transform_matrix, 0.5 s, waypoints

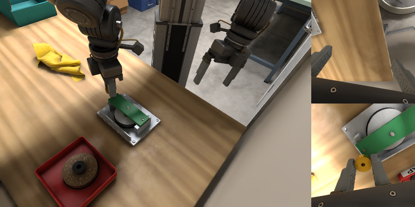R 344 -254 95, 0 0 -100, 90 43 0, 28. L 319 59 117, 18 -24 -95, -26 92 -28, 110. Camera 746 -163 514, -64 8 -77, 3 100 8
right matrix: -0.435 0.901 0.002 0.344 0.901 0.435 0.000 -0.254 -0.001 0.002 -1.000 0.095; gripper: 0.028
left matrix: -0.949 -0.257 0.184 0.319 -0.297 0.924 -0.240 0.059 -0.108 -0.282 -0.953 0.117; gripper: 0.110

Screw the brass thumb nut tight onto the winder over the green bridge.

right matrix: -0.750 0.662 0.000 0.386 0.662 0.750 -0.001 -0.201 0.000 -0.001 -1.000 0.091; gripper: 0.000
left matrix: -0.949 -0.257 0.184 0.318 -0.296 0.925 -0.239 0.058 -0.108 -0.282 -0.953 0.117
